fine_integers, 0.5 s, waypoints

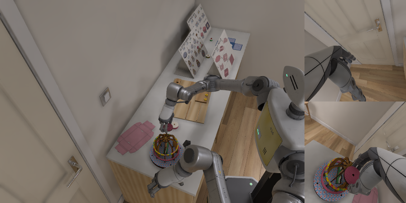R 582 -185 229, 1 -1 -100, 48 88 -1, 49, tips 13 17 134, 26 83 136, 7 82 135, -11 47 60. L 569 249 414, 0 0 -100, -96 -29 0, 104, tips 9 10 133, 25 -112 135, 6 -113 135, -11 -113 131. Base. Camera 531 625 1310, 11 -68 -73, -99 -8 -7
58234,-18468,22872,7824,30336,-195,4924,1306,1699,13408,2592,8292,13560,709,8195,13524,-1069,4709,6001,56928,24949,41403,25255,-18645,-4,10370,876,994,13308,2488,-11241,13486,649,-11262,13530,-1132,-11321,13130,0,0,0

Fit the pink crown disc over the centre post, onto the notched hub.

59541,-13427,21283,7147,30508,-92,3423,1306,3498,13108,2557,7397,13436,683,7389,13381,-1068,4717,6004,56922,24984,41396,25236,-18642,1,10370,876,994,13308,2488,-11241,13486,649,-11262,13530,-1132,-11321,13130,-16,9,1
